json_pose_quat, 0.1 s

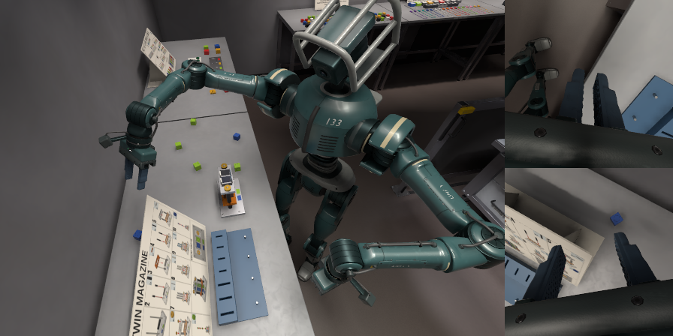R 636 -282 346, 47 4 -88, 10 -99 0, 54. L 422 302 172, 0 2 -100, 94 -34 -1, 12. Base. Camera 719 309 919, -47 -48 -74, -70 72 -1
{"right": {"position": [0.636, -0.282, 0.346], "rotation": [0.010, -0.969, -0.050, -0.243], "gripper": 0.054}, "left": {"position": [0.422, 0.302, 0.172], "rotation": [0.009, -0.819, -0.573, -0.007], "gripper": 0.012}, "base": [0.000, 0.000, 0.000]}

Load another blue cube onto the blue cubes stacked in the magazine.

{"right": {"position": [0.666, -0.311, 0.313], "rotation": [0.042, -0.938, -0.124, -0.321]}}
